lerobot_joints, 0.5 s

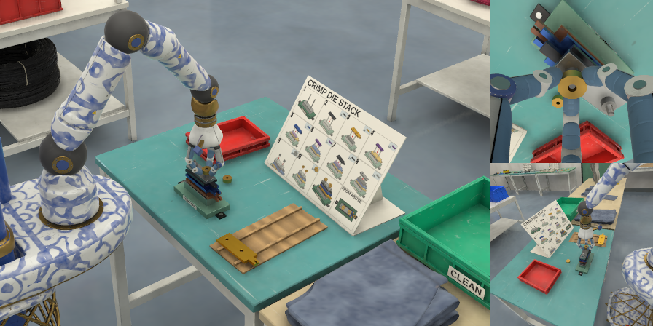R joints 27 25 28 119 -19 40 -89, 453 -27 121, 1 -1 -100, -20 98 -1, 21, tips 0 -18 145, 16 10 145, -16 9 145. Torso joints 547. Base. Camera -522 -1467 1279, 51 66 -55, 80 -60 1
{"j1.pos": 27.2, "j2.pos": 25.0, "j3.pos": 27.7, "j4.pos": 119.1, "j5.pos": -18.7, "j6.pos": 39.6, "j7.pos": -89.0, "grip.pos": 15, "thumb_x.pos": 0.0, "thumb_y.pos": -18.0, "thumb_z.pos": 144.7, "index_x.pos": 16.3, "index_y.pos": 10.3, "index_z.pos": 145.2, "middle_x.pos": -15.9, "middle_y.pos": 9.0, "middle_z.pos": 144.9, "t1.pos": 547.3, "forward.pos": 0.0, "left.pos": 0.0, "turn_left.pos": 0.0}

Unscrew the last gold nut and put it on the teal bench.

{"j1.pos": 38.8, "j2.pos": 28.3, "j3.pos": 41.7, "j4.pos": 119.2, "j5.pos": -28.9, "j6.pos": 42.5, "j7.pos": -140.4, "grip.pos": 4, "thumb_x.pos": 0.0, "thumb_y.pos": -8.3, "thumb_z.pos": 140.4, "index_x.pos": 1.7, "index_y.pos": -0.1, "index_z.pos": 136.7, "middle_x.pos": 1.2, "middle_y.pos": 3.4, "middle_z.pos": 135.8, "t1.pos": 547.4, "forward.pos": 0.0, "left.pos": 0.1, "turn_left.pos": 0.0}
